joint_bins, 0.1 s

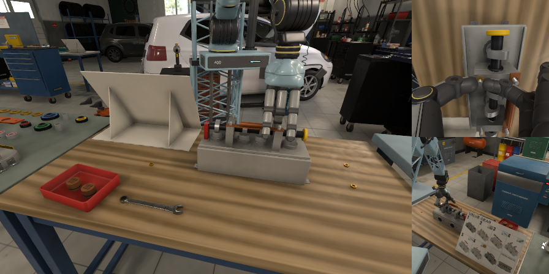R joints 6 37 8 106 -6 37 31, 712 1 158, 2 2 -100, 89 -45 1, 6, tips 0 -16 157, 30 108 170, 0 13 160, -30 107 171. Torso joints 579. Base. Camera 1221 -312 394, -87 16 -47, 18 98 0

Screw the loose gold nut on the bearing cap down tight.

128 128 128 128 128 128 127 0 128 126 128 128 128 128 128 130 129 128 128 128 128 128 128 128
